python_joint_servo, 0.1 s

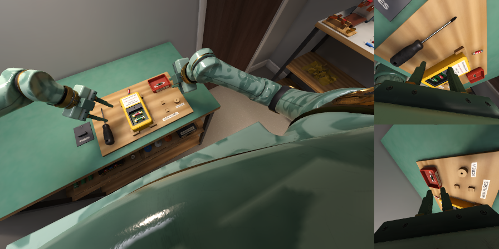R joints 35 39 -43 125 56 -91 -9, 494 -141 123, 60 28 -74, -78 4 -62, 20. L joints 88 44 -99 96 -103 70 75, 495 160 92, -1 -36 -93, 72 -65 24, 52. Torso joints 325. Camera 125 -26 537, 37 -18 -91, -44 -90 0
right.servo_j([0.617, 0.678, -0.742, 2.184, 0.976, -1.585, -0.166])
right.gripper.move(0.020)
left.servo_j([1.544, 0.775, -1.725, 1.677, -1.797, 1.226, 1.301])
left.gripper.move(0.052)
torso.move(0.325)

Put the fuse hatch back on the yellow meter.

right.servo_j([0.618, 0.677, -0.743, 2.185, 0.975, -1.587, -0.164])
left.servo_j([1.466, 0.901, -1.653, 1.651, -1.644, 1.128, 0.892])
